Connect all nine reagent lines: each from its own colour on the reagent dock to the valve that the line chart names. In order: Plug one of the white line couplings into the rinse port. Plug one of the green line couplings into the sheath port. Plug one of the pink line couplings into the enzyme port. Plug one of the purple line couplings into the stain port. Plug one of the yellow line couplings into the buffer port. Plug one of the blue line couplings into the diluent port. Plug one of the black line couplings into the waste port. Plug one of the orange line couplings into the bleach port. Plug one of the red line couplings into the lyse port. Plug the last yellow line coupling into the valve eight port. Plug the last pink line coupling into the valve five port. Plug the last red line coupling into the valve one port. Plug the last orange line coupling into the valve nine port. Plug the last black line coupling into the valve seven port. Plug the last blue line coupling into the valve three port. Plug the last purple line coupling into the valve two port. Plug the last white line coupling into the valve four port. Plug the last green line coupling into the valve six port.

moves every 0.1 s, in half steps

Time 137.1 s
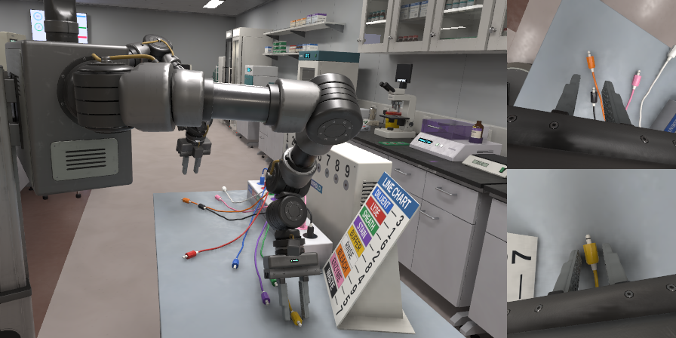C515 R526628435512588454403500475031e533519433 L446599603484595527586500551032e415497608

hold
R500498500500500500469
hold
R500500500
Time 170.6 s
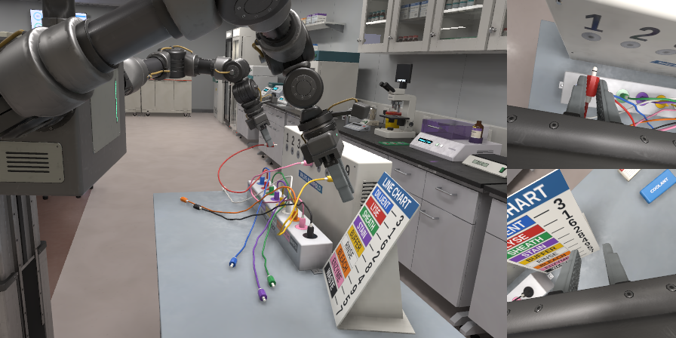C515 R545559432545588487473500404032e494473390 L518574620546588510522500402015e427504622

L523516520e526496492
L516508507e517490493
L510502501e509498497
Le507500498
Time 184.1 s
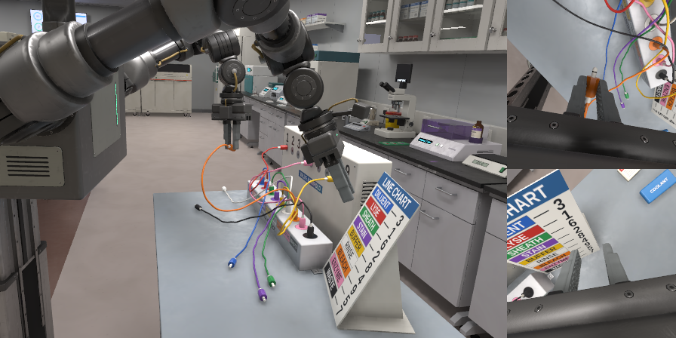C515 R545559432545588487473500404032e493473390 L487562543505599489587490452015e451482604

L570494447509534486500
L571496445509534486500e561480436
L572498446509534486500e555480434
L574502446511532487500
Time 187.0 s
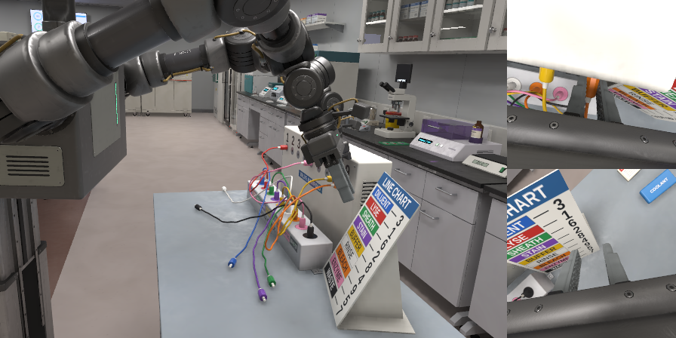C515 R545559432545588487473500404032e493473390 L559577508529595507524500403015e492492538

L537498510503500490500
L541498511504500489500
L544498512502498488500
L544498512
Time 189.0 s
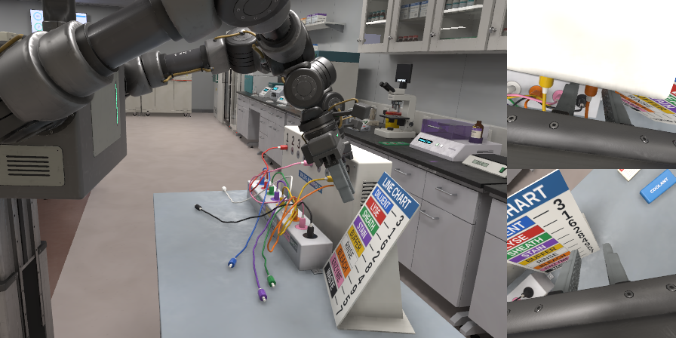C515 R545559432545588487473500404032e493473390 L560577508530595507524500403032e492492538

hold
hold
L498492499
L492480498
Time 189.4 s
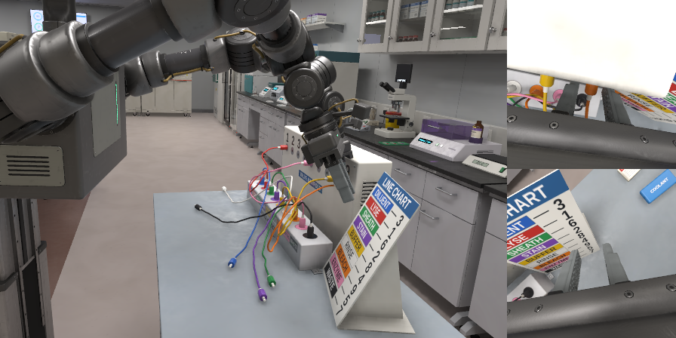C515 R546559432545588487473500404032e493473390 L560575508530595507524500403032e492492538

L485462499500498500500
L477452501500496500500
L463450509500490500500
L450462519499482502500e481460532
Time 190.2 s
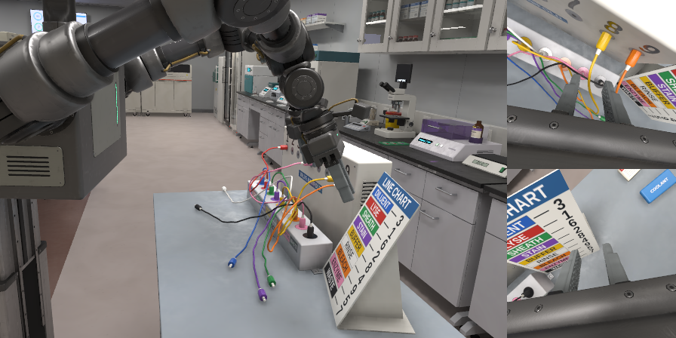C515 R546559432545588487473500404032e493473390 L538564518527595515551499414032e485478551

L419504547499462502500e478472535
L419506547501462503500e476470530
L419504547501462503500e477478530
L419504547499462502500e478484535
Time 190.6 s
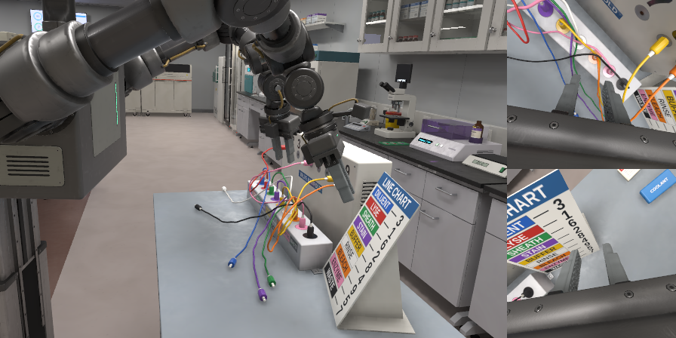C515 R545559432545588487473500404032e493473390 L521565528521595522573500432032e480473558

L419504547500462500500e474474527
L419504547501462503500e473474525
L419504547499460502500e475484532
L420506545499462502500
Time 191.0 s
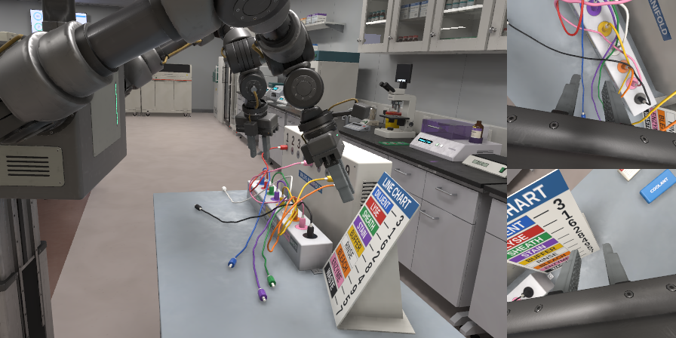C515 R545559432545588487473500404032e493473390 L506566537515595526588499452032e474468565

L422508546499462502500
L428514548501462503500
L435524550502462501500
L441534550500462500500
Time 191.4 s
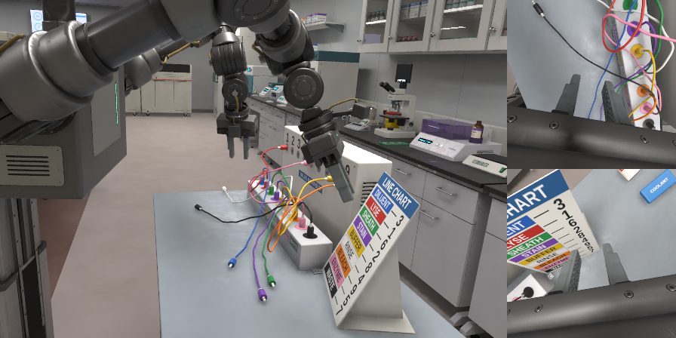C515 R545559432545588487473500404032e493473390 L489570548506595530598499482032e470469574

L452546552499462502500
L457554553499462502500
L461556555502462501500e496544543
L461556555502464501500e493544542
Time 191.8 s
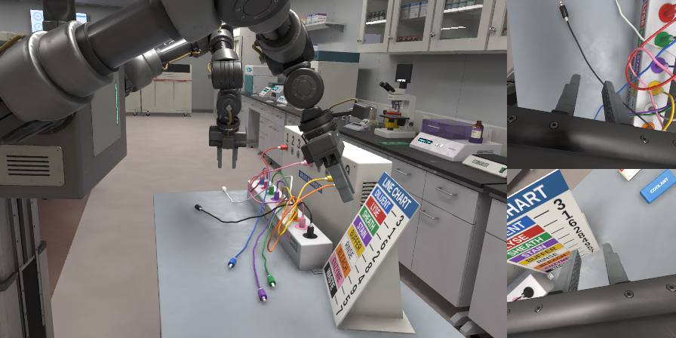C515 R546559432545588487473500404032e493473390 L480582560497595530600500510032e469478584

L460556552500464500500e485544546
L460558552500462500500e480552555
L461558555500462500500e474560559
L461556555500464500500
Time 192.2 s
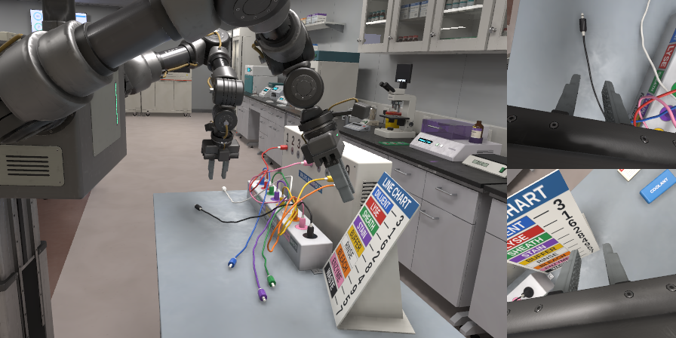C515 R545559432545588487473500404032e493473390 L471594572489595528593500537032e465490595

L459556554500464500500
L460558552500462500500
L462556551500462500500
L462556551500464500500
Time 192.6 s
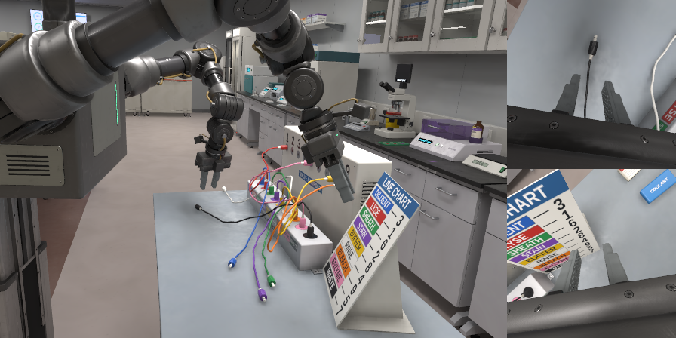C515 R545559432545588487473500404032e493473390 L463607583481595524579500561032e456501606

L465550548500466500500e448552544
L470544541500472500500e453550535
L478530529500480500500e465532524
L486518517501488498500e477524513
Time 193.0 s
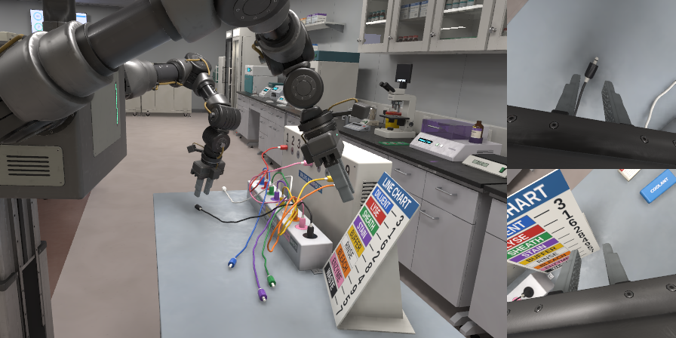C515 R545559432545588487473500404032e493473390 L457615591477595519566501575032e447510614

L494508506501494498500
hold
hold
hold
L500502500502506501500
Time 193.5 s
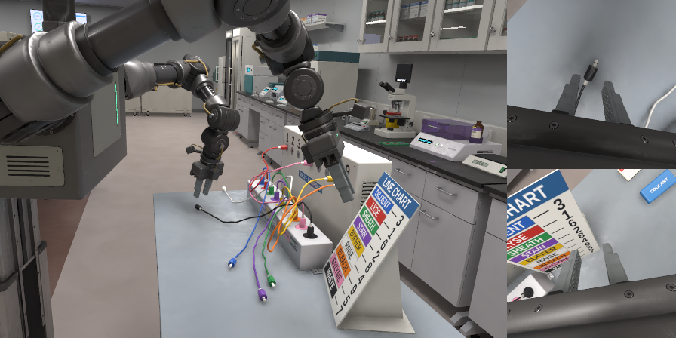C515 R545559432545588487473500404032e493473390 L457616591477595519565500576032e445512615

L500508500502512501500
L498516499499518502500
L496522501500526500500
L495528503502526501500
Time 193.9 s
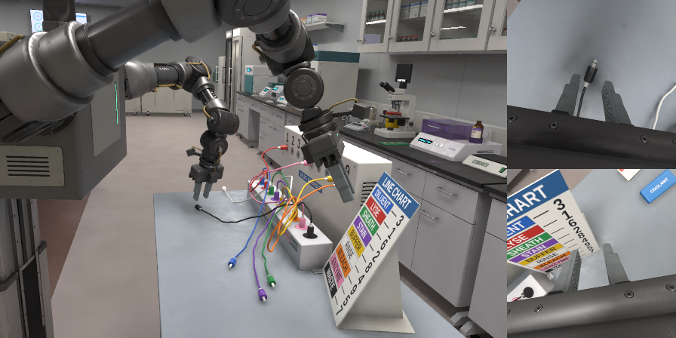C515 R546559432545588487473500404032e493473390 L457619591479595523574500567032e447514614

L492532504502524501500e501534503
L494534504500516500500
L493534508e488534504
L496526507500502500500e490526505
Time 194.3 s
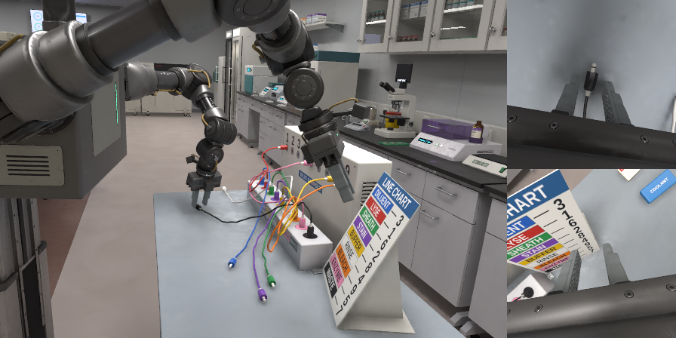C515 R545559432545588487473500404032e493473390 L456625592482595526582500558032e447520614

L496518505e490520505
hold
L498502499
hold
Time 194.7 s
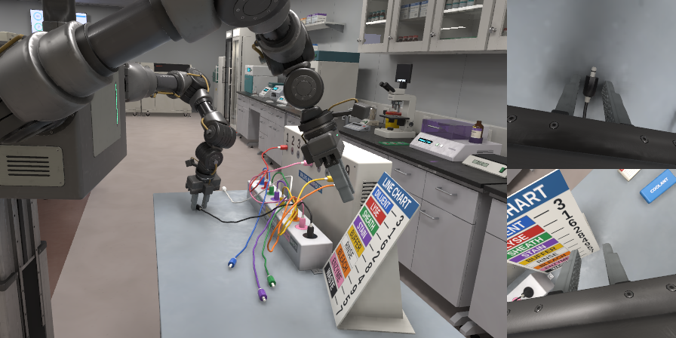C515 R545559432545588487473500404032e493473390 L455628593482595526582500557032e445523615

L500500500500500500468
L500500500
hold
hold
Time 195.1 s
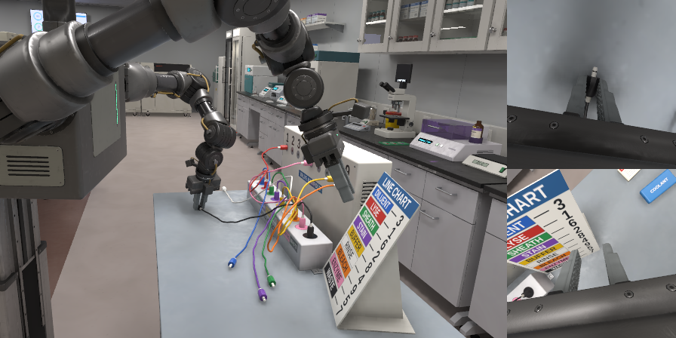C515 R545559432545588487473500404032e493473390 L455628593482595526582500557015e445523615

hold
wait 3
L501490498
L504478495
L507460492500502500500
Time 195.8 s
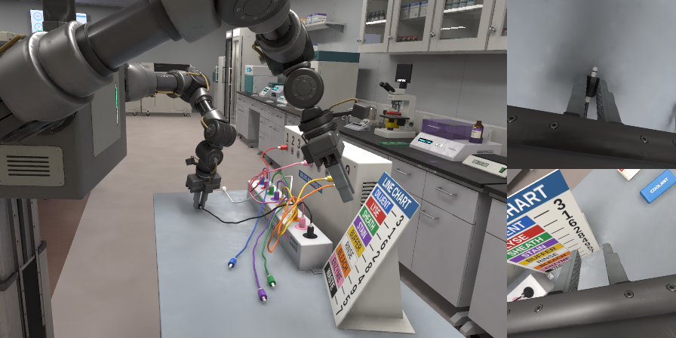C515 R546559432545588487473500404032e493473390 L455626593482595526582500557015e445522615

L512442489500504500500
L520426485500508500500
L526414485500514500500e511440491
L532406485500520500500e518422483
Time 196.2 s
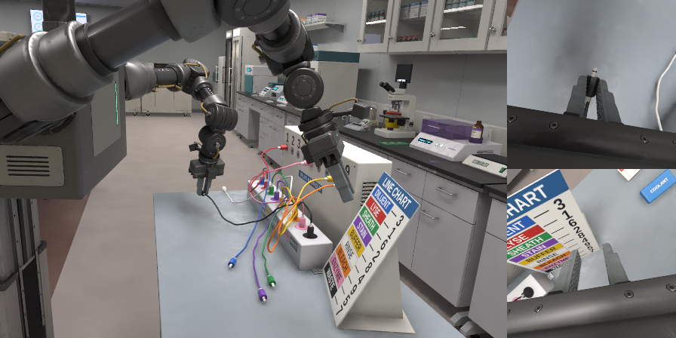C515 R545559432545588487473500404032e493473390 L459611590484595526585500552015e445513615

L537400485502524501500e520410477
L539400483501526503500e518406472
L542402482499526502500e509408471
L547406479500528500500e509410465
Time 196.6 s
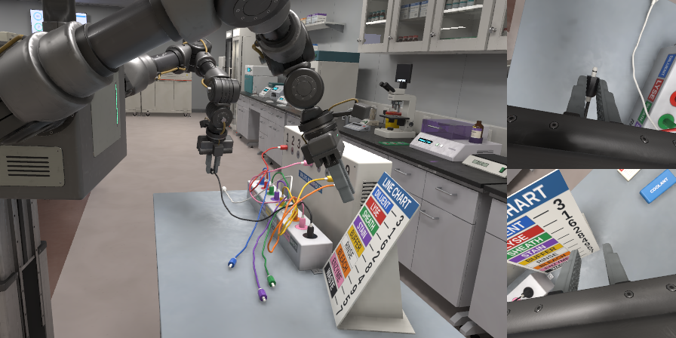C515 R546559432545588487473500404032e493473390 L468590587489595529594500535015e448493610

L549410478500532500500e507410460
L552414475500534500500e504424461
L557418472500536500500e503428459
L558424471500538500500e505430451
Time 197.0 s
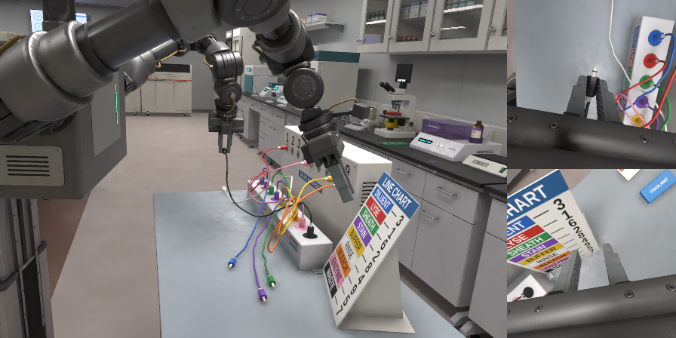C515 R545559432545588487473500404032e493473390 L477573582496595531599500514015e449476601

L559430469500536500500e504440457
L559438467500536500500e506456462
L560446465500538500500e509466465
L560452465500538500500e511472468
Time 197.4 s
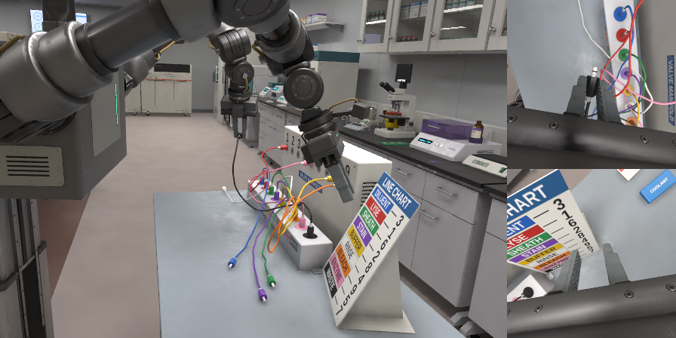C515 R545559432545588487473500404032e493473390 L492557574505595531598500482015e451465592

L558460464498536499500e512476468
L557468460498536499500e516482470
L557474460501538498500
L555482459501538498500
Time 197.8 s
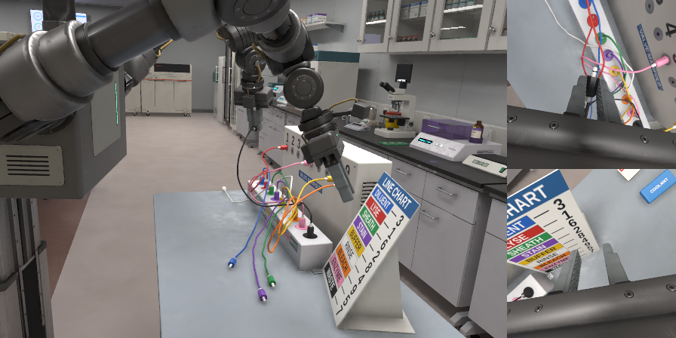C515 R545559432545588487473500404032e493473390 L504550566513595528590500456015e454461585

L556490457500536500500
L555498455500536500500
L555504455498538499500
L553512454499536497500
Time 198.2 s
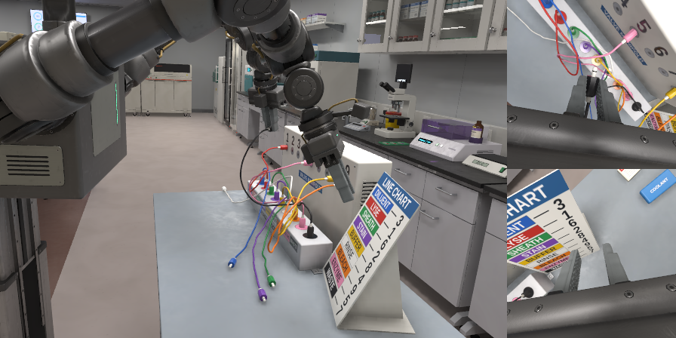C515 R546559432545588487473500404032e493473390 L516549557520595523574501433015e460461579

L552520452499536497500
L550528451500536500500
L550540451500538500500
L548554450499538497500e544548487
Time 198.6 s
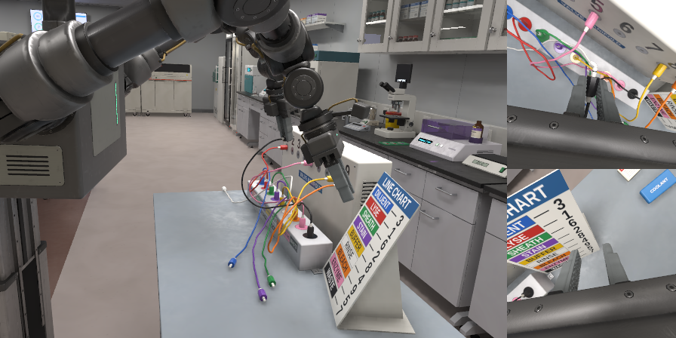C515 R545559432545588487473500404032e493473390 L527555546526595517553501415015e468466573

L546564450499536497500e547562492
L546572456498534499500
L548572463500530500500
L546558475500522500500
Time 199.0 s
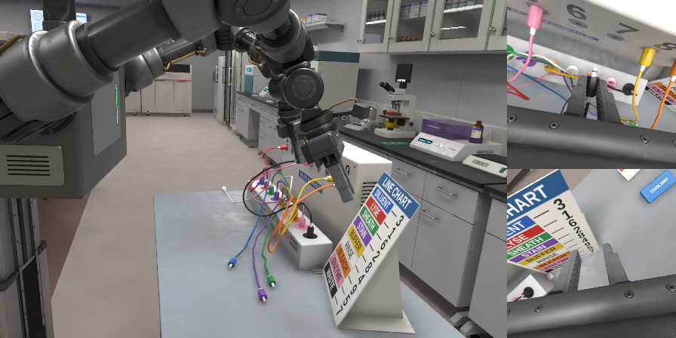C515 R546559432545588487473500404032e493473390 L537570536529595510530500405015e478478570

L538542485500512500500
L529526495499506497500
L518512502
L509504505
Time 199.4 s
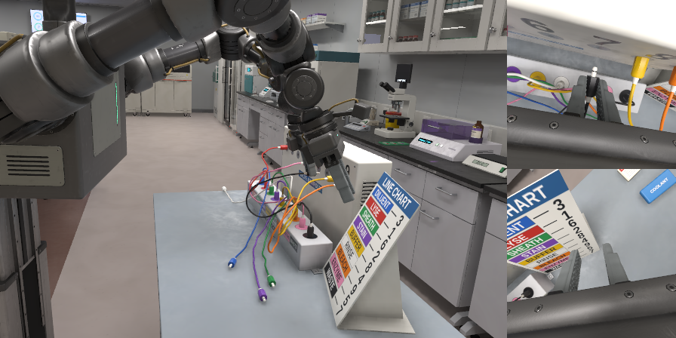C515 R546559432545588487473500404032e493473390 L544577535530595507524500403015e482484567

hold
hold
hold
hold
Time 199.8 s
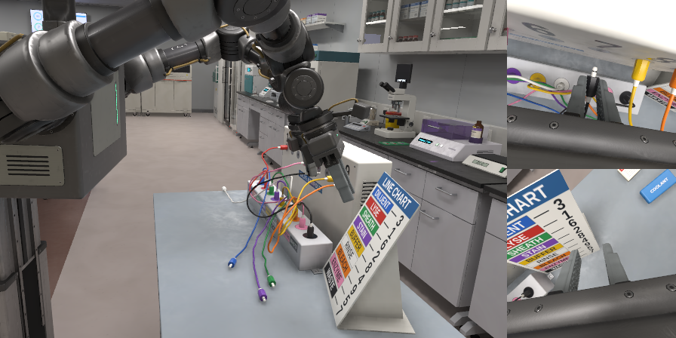C515 R546559432545588487473500404032e493473390 L544577535531595507524500403015e482484567

hold
L508498502
L518498504
L526500504501500503500
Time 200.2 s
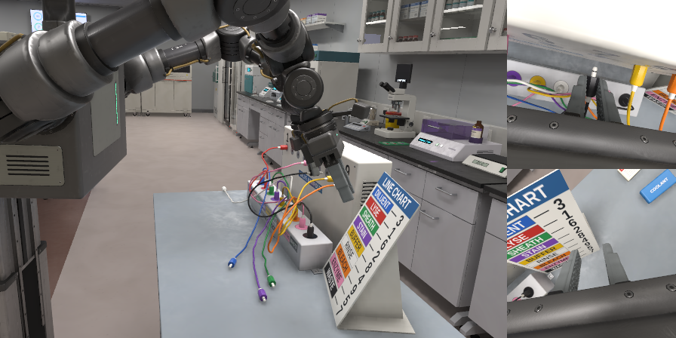C515 R545559432545588487473500404032e493473390 L547577536530595507525500403015e483485566

L528502505
L527500507501500498500e510520495
L527500509501500496500e506520500
L529498507500500494500
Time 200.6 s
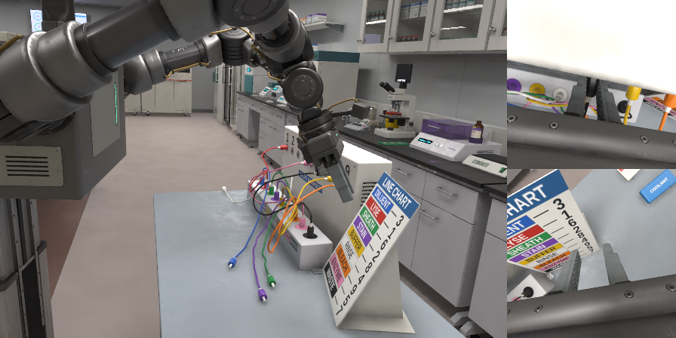C515 R545559432546588487473500404032e493473390 L552577537530595508524501403015e484488564

L535498509501500492500
L539498511503500490500
L541498511504500489500
L535498509
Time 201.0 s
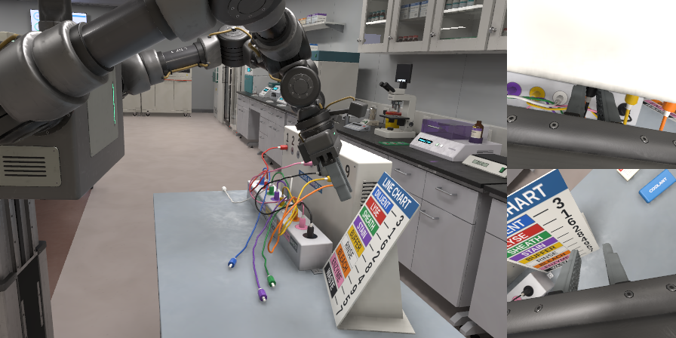C515 R544558432546588487473500404032e493473390 L553577537530595508524501403015e485489563

hold
hold
hold
L525498506501498492500
L518498504500498494500
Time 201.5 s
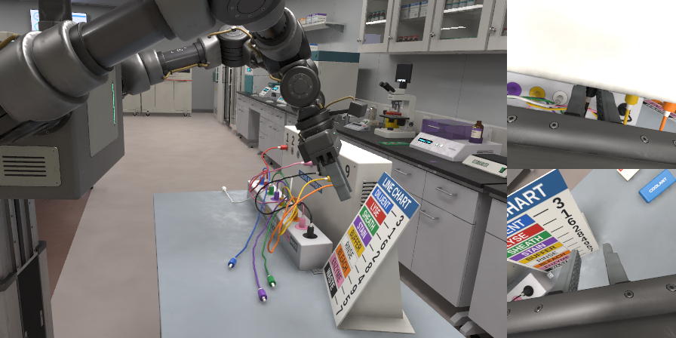C515 R544559432546588487473500404032e493473390 L553577537530595508524501403015e485489563

L510498501499500496500
L503500499499500497500
L499500497498500499500
L495500496499500502500
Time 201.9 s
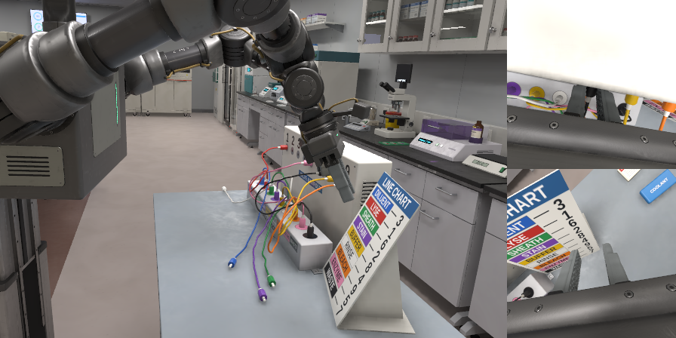C515 R546559432545588487473500404032e493473390 L553577537531595508524500403015e485488564

hold
hold
hold
L498498499500500500500
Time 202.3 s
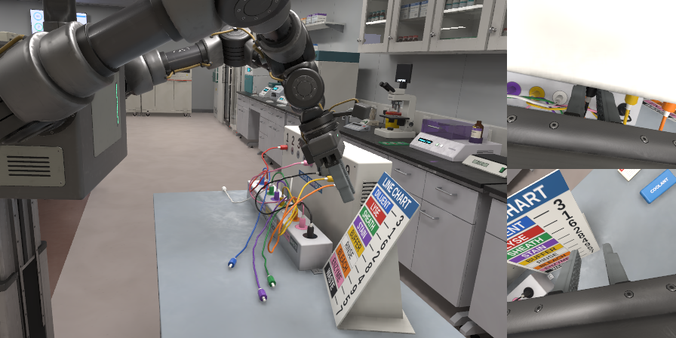C515 R546559432545588487473500404032e493473390 L553577537530595508524501403015e485488564

hold
hold
hold
L498498499
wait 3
L498500499500500500517
hold
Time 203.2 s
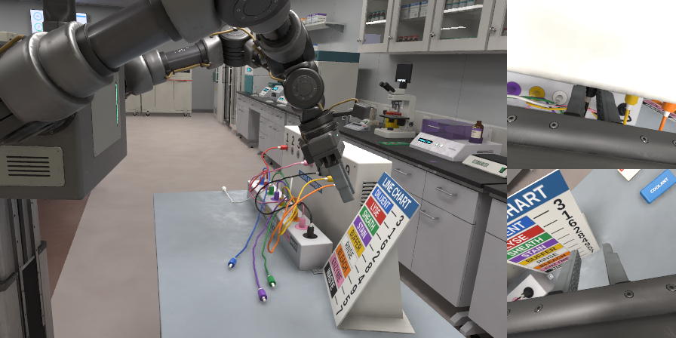C515 R546559432545588487473500404032e493473390 L553577537530595508524501403015e485488564

hold
L500498500
hold
hold
L498498499
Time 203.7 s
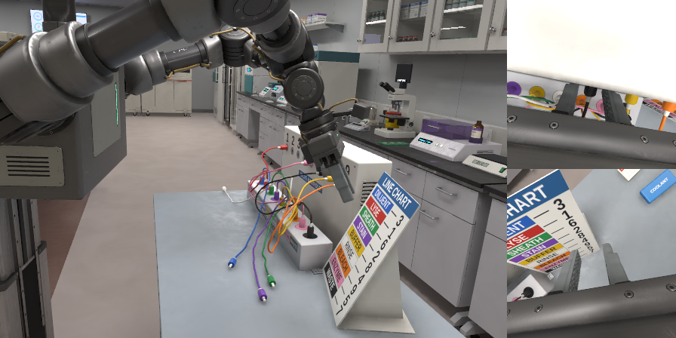C515 R546559432545588487473500404032e493473390 L553577537530595508524501403032e485488564

L494490498
L489480496
L483466494
L477452493499504502500
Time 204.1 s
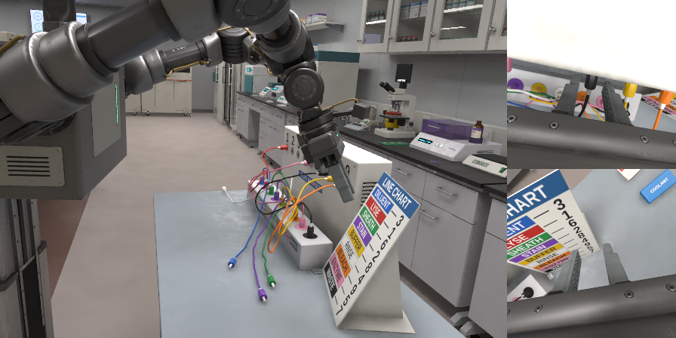C515 R546559432545588487473500404032e493473390 L551573536530595508524501403032e483485565

L466448487497510501500
L458450482498516499500
L447464476499524497500
L440476472499532497500
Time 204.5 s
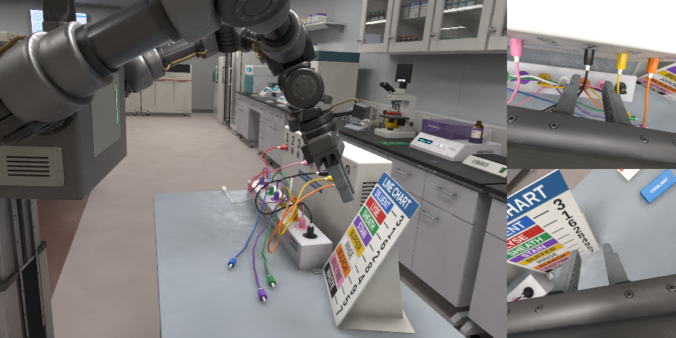C515 R545559432545588487473500404032e493473390 L542563533532595504513500401032e478478570

L437482469496536499500
L435486466496536499500e470480532
L435486466496536499500
L433486466496538499500
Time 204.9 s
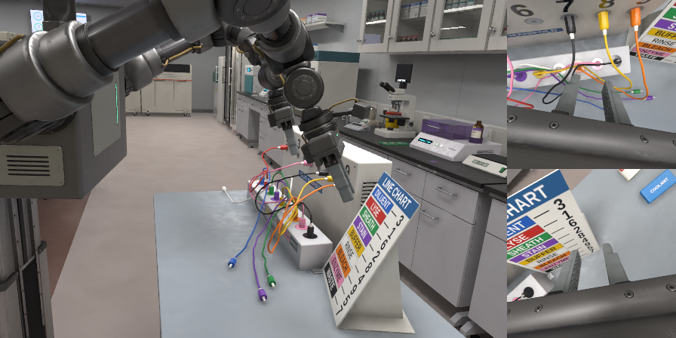C515 R546559432545588487473500404032e493473390 L528559526533594493486497401032e471474578

L433486467496538499500
L433486467499536497500
L435486468499536497500
L433486466496538499500
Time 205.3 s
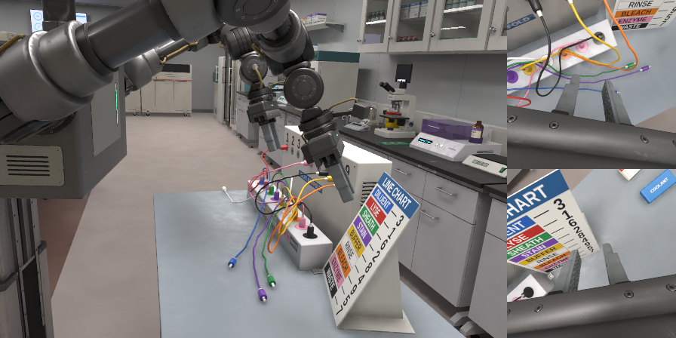C515 R545559432545588487473500404032e493473390 L514556519532593483460497409032e466473583

L433484466496538499500e477490518
L435488468496536499500e479490512
L442502471496536499500
L454518472496538499500
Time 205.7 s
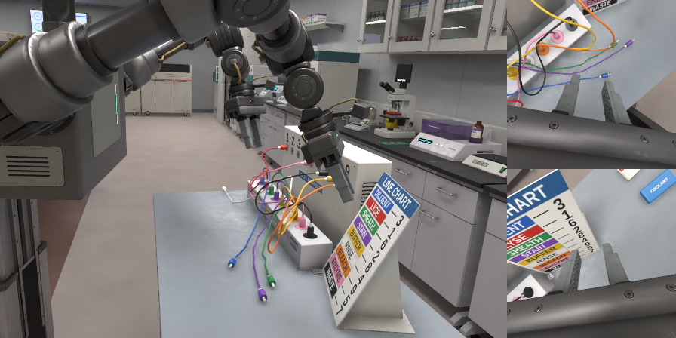C515 R545559432545588487473500404032e493473390 L500554512527592472436496423032e462471587

L470542477498538499500
L483560480498536499500
L489574482496536499500
L492580485497536497500e530564506
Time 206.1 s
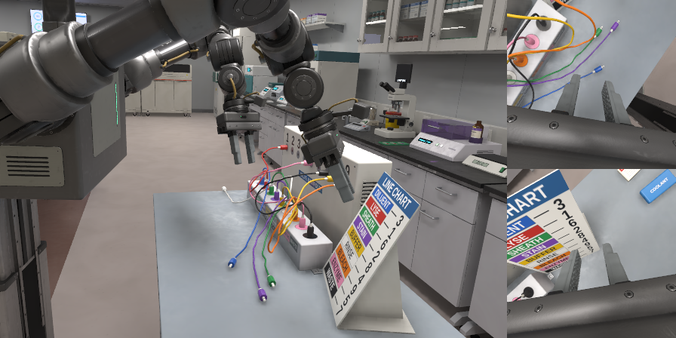C515 R546559432545588487473500404032e493473390 L495566507519591464417495444032e467482588

L492580485497536497500e528562503
L490580484497536497500e527566500
L492580485497536497500e525568500
L494580485497538497500e525568495
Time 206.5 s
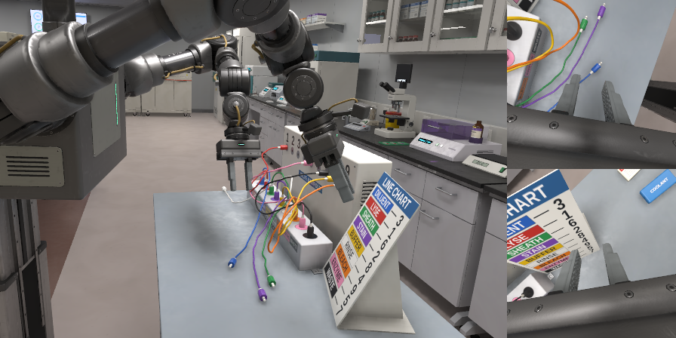C515 R545559432545588487473500404032e493473390 L494584504511590458405496468032e473496588

L492580485497538497500e523566488
L492582485497536497500e521566486
L492580487497536497500e520564483
L492578487497536497500e521554482
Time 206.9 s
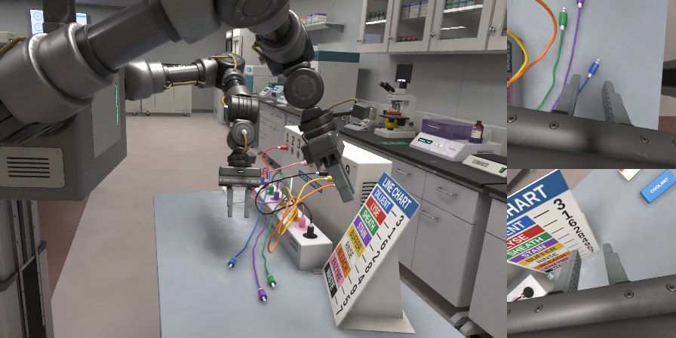C515 R546559432545588487473500404032e493473390 L492601501500589455400498495032e478510585

L492572487497532497500e518552476
L495562490499528497500
L496542494498520499500
L497524495498512499500
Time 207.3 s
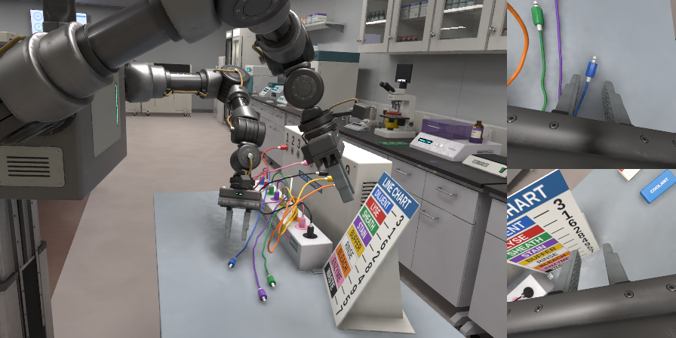C515 R546559432545588487473500404032e493473390 L491614499492589454401499516032e482519581

hold
L498504499
hold
hold
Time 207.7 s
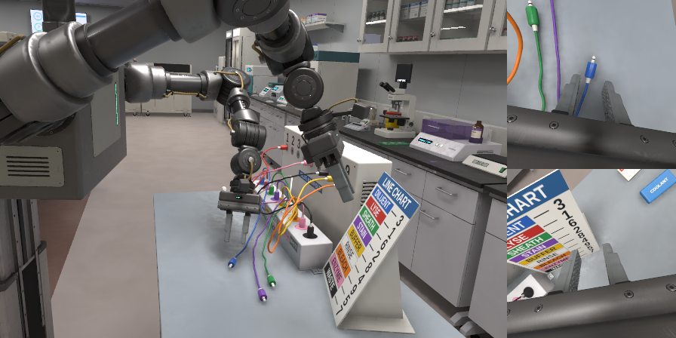C515 R545559432545588487473500404032e493473390 L491616498491588454402500518032e482520580

L499508496500502500500
L499518489500504500500
L497532482500504500500
L496542480501506498500
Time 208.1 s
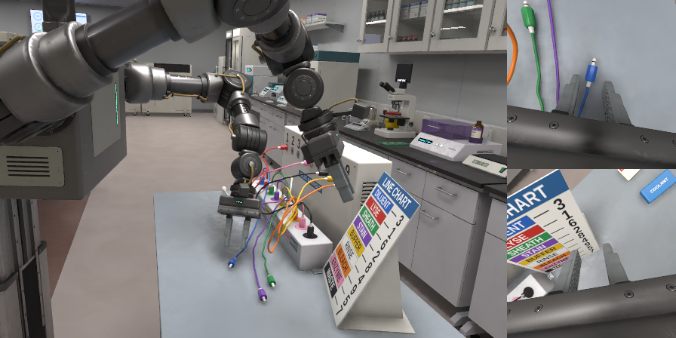C515 R545559432545588487473500404032e493473390 L491620496490588454402500520032e483523578

L496540480
L497532482
L498522487
L498514493
